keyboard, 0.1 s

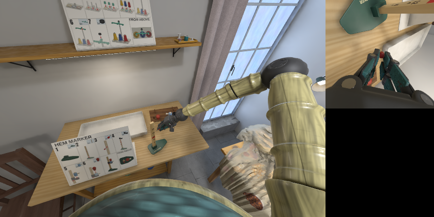R -19 697 542, -63 76 14, -75 -65 12, 12. Camera 819, 0 67 74, 100 0 0

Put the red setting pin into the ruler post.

> d5 s11 k2 e4 j3 x12
